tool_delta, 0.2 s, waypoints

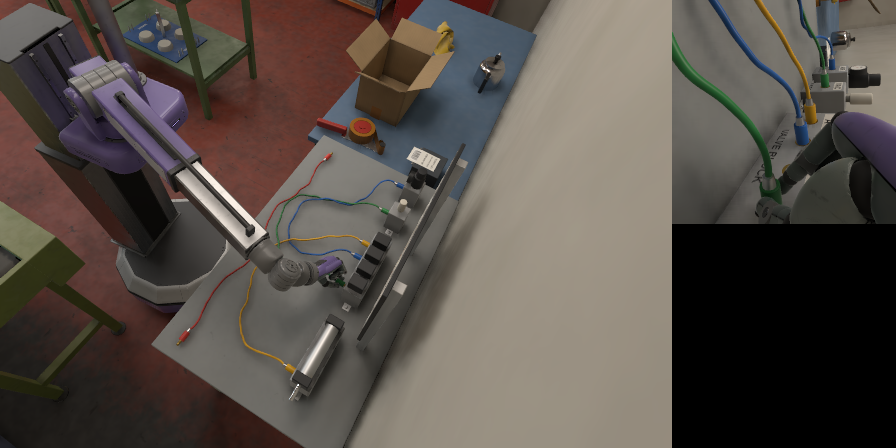R 115 1065 433, 61 74 -27, 41 0 91, 0, tips 22 38 121, 16 62 122, 7 33 70, -8 29 64, -17 31 56. Base. Camera 1126, 8 86 51, 100 -10 0

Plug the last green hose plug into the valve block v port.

R504501500502500500500t500499500i500501500m500499500r500500500l500500501 B500500500
